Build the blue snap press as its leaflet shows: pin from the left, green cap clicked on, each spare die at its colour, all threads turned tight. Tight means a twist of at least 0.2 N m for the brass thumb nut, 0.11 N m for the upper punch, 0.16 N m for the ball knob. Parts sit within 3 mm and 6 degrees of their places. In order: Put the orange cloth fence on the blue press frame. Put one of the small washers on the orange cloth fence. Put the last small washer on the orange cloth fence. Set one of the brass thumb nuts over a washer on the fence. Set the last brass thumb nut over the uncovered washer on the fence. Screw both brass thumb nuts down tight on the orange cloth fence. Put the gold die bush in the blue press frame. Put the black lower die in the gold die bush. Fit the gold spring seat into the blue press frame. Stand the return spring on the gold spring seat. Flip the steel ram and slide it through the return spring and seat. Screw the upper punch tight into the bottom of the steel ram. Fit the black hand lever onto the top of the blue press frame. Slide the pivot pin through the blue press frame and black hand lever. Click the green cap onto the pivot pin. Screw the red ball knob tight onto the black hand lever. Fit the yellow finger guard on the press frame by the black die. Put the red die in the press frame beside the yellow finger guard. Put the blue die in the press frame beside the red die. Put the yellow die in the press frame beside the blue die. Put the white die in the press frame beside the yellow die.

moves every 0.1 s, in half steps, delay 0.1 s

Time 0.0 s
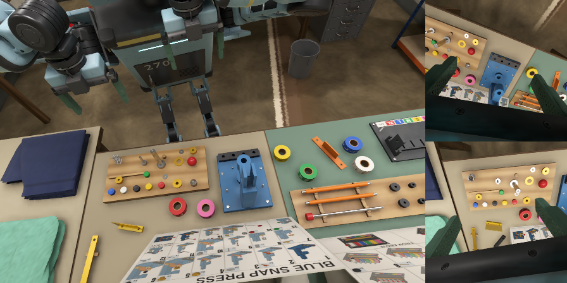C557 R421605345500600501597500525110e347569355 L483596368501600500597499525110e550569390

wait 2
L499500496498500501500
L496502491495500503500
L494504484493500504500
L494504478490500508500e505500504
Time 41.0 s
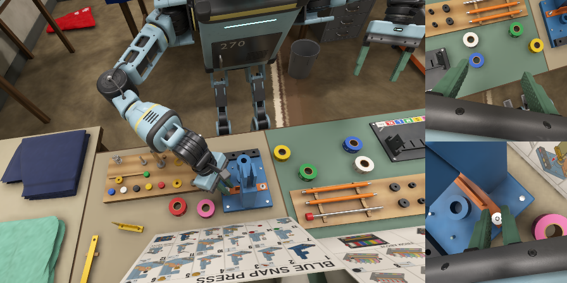C557 R499675311543588480455502410015e417620374 L598618366481584450407500536078e662593446

hold
hold
R500512500
R500522500
R500518500
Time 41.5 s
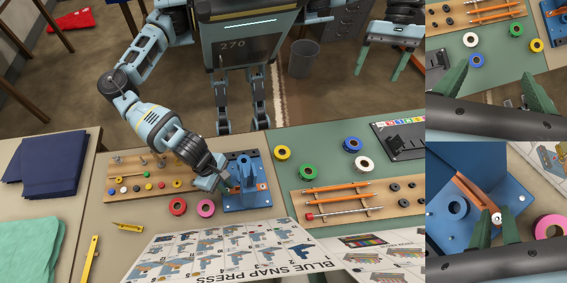C557 R499677311543588480455502410015e418621374 L598618366481584450407500536078e662593446

R500506500500500500511
hold
hold
hold
hold
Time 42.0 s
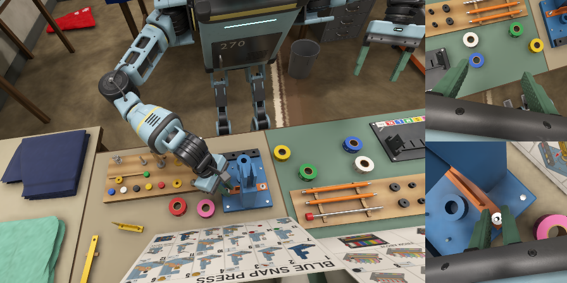C557 R499678311544588480455502410016e418621374 L598618366481584450407500536078e662593446

hold
hold
hold
R485482508
R470466519501506502510
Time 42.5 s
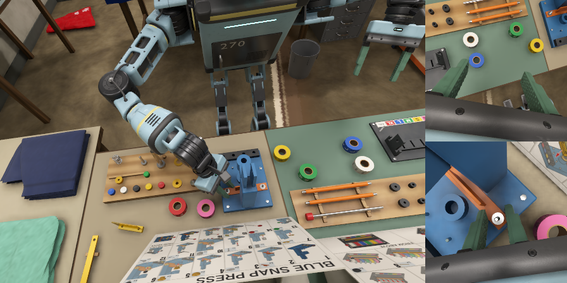C557 R498677312543588480456502410026e416621374 L599618366481585450407499536078e662593446

R460462533502528507500
R457472544503550511500
R460480547503562511500
R465488546499564510500
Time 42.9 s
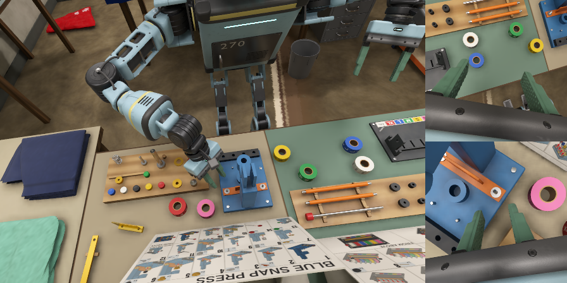C557 R489670320529591470430499429036e408615379 L598618366480584450407500536078e662593446

R468492543497564510500
R468492541494564507500e495488503
R469492539490564506500
R471490540489564503500
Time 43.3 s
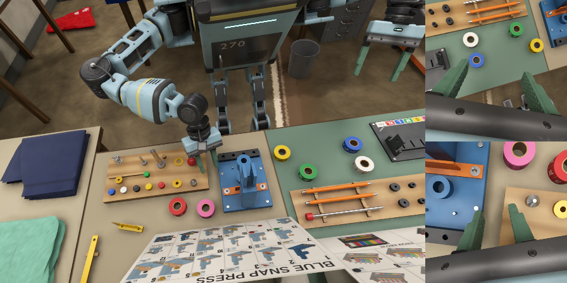C557 R481668330506590457405492470036e406613380 L598618366481584450407499536078e662593446

R471490540485564502500
R468490541481562501500
R468490543477560500500
R467490545475560500500e518506488
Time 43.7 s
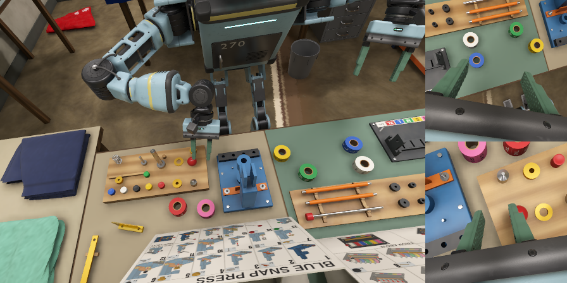C557 R475666339483583447402491517036e407615379 L598618366481584450407500536078e662593446

R466492551473560499500e523488483
R467496553471554498500e526474480
R475516539480538499500e523480483
R487534519490518499500e518492488
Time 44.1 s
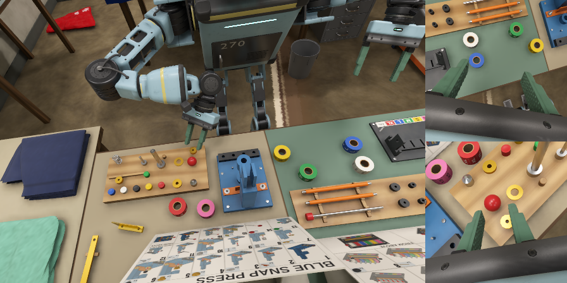C557 R468666349463573442415499553036e412612376 L599618366481584450407500536078e662593446

R494526507496508501500
hold
R500502500
hold
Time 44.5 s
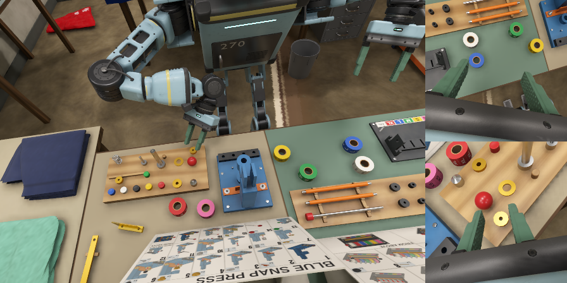C557 R467669349461571442417500556036e413612375 L598618366481584450407500536078e662593446

R500504500
R498518501e501494498
R494534500502500499500e502492499
R496538501e502502499
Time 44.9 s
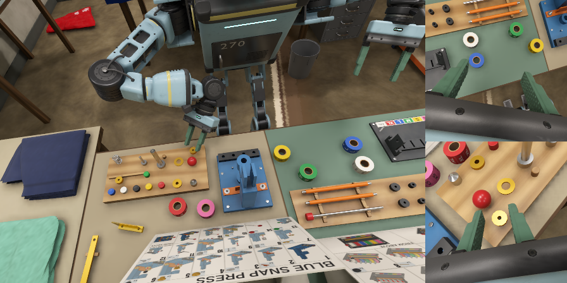C557 R466673349461572442417500556036e414611375 L598618366481584450407500536078e662593446

R498534501e504514499
R500522500e502510499
hold
hold
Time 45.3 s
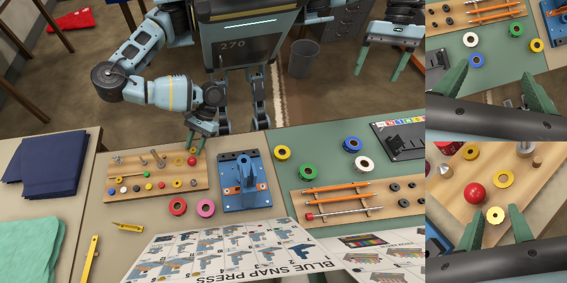C557 R466678349461572443417500556036e414613374 L598618366481584450407500536078e662593446

R500500500500498500478
R500500500
hold
hold
hold
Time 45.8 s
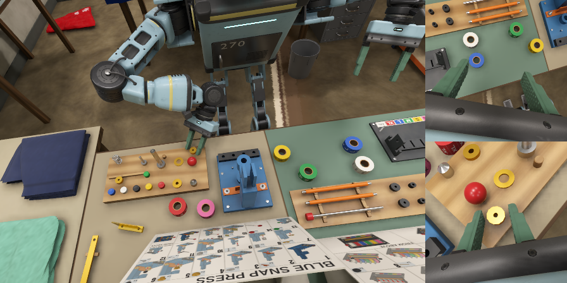C557 R466678349462572442417500555036e414613375 L598618366481584450407500536078e662593446

hold
hold
hold
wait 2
R504476499e505480497
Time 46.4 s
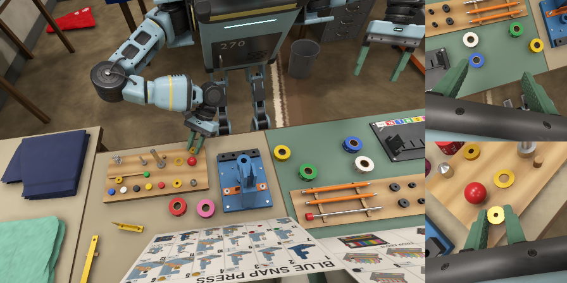C557 R466678349462572442417500555023e414613375 L598618366481584450407500536078e662593446

R514454493e517454490
R548460478500496500500e544458477
R579480461502492501500e569480467
R599492450502488501500e580494466
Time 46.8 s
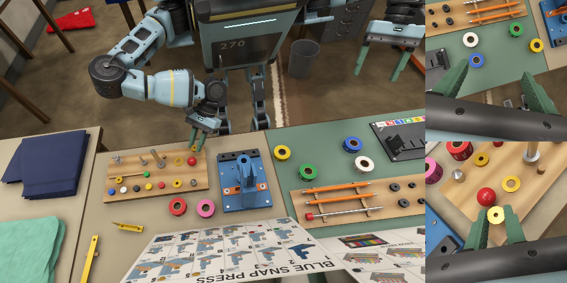C557 R473671346463572441415500553023e423606370 L598618366481584450407500536078e662593446

R603496447501486498500e583500471
R602498451501484498500e581498476
R602498451501482498500
R603498449501482498500
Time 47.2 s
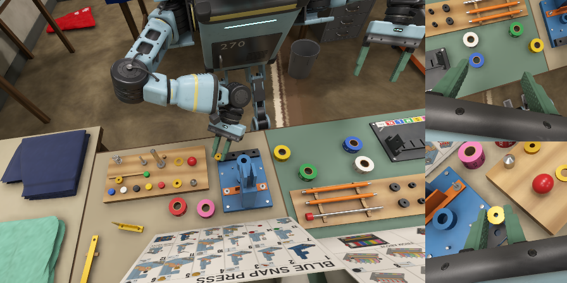C557 R495670335469573439410499544023e441606365 L598618366481585450407500536078e662593445

R603500449499484498500
R602500451498486499500
R596500453498486499500
R577498461
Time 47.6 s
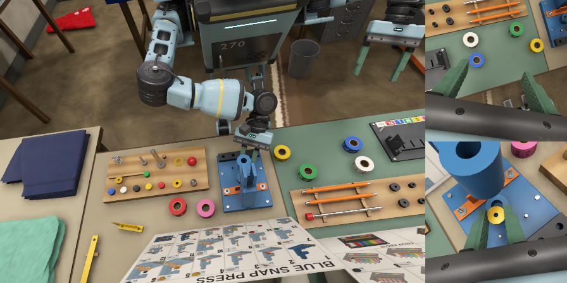C557 R518670325476573436406500534023e458608363 L598618366481585450407500536078e662593445

R553498473500494500500e545500504
R526500486500496500500e524496502
R507500496
hold
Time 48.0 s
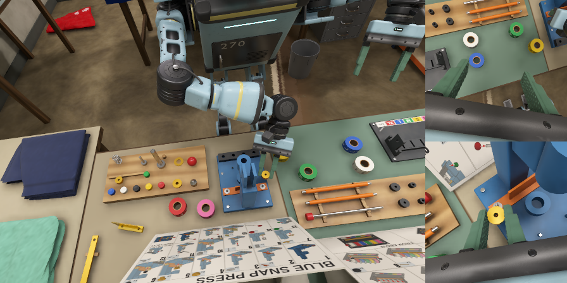C557 R527670320479573435405500531023e465608364 L599618366481584450407500536078e662593446

hold
R500500500
hold
R496502491
R490506475
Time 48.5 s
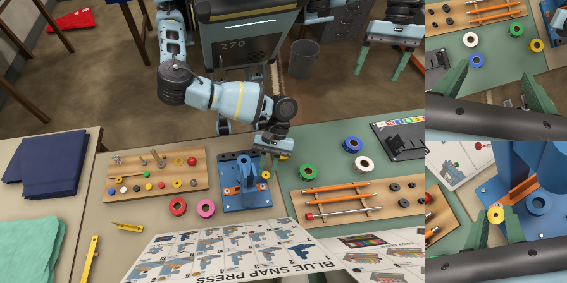C557 R527670320479573435405500531023e465608364 L598618366481584450407500536078e662593446

R488512470
R491518479
R496518491
R499510498
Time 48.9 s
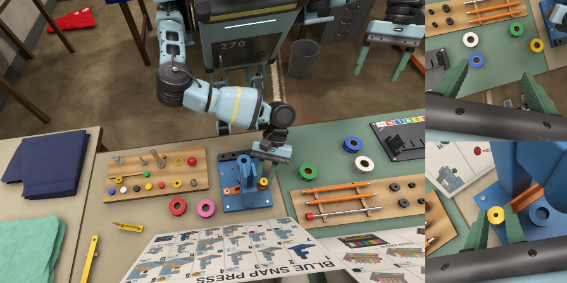C557 R525673315479573435405500531023e464610364 L598618366481584450407500536078e662593446

R500508500
R500508500
R500508500
hold
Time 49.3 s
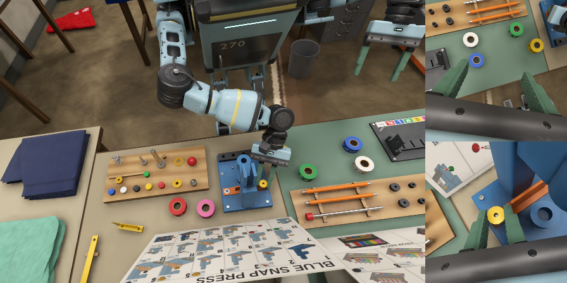C557 R525675315479573435405500531023e464611364 L598618366481584450407500536078e662593446

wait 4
R499500502
hold
hold
R499504502
R499508502500502500500
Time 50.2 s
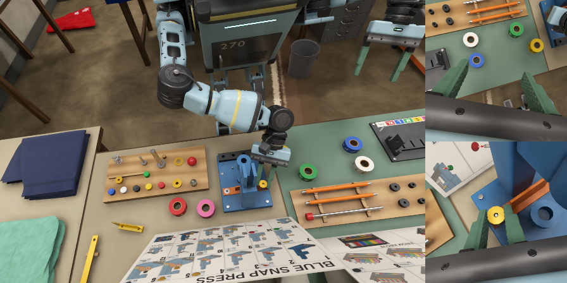C557 R525675315479573435405500531023e464611364 L598618366481584450407500536078e662593446

R499506502500512500500
R499504504500524500500
R499504502500540500500
R498504501500554500500
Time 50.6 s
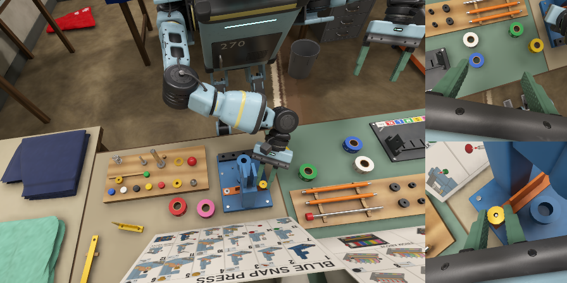C557 R525676315468573440412500547023e470614365 L598618366481584450407500536078e662593446

R498504501500558500500
R497504503500556500500
R497504503500546500500
R499504502500534500500
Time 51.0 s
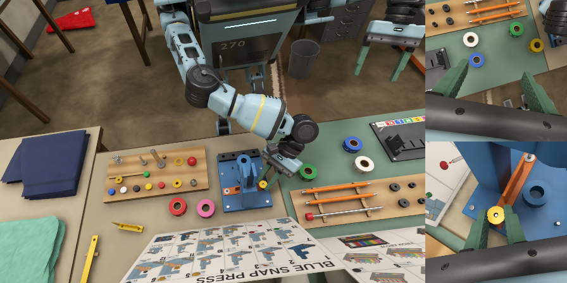C557 R525676315447573457437499577023e485618369 L599618366481585450407500536078e662593446

R499502502500520500500
R499504502500506500511
hold
R498500499
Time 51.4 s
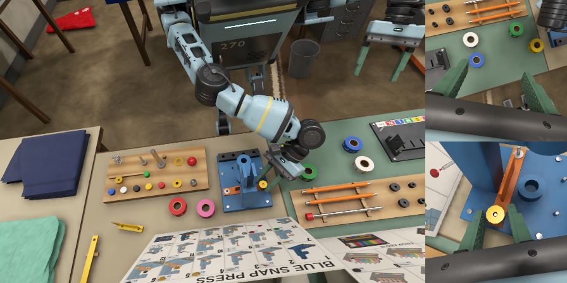C557 R525677315443573462443499582034e489619371 L598618366481585450407500536078e662593446

hold
hold
hold
R515482514
R525466530
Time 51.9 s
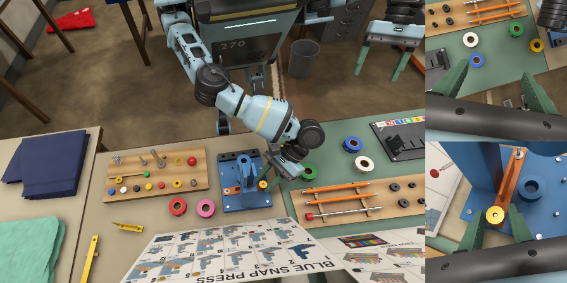C557 R526675316443573462443499582034e489618371 L598618366481585450407500536078e662593446

R509464544501496498500e475468487
R483472555502492499500e442456476
R465474561502490499500e432442475
R451476565505488497500e427434478
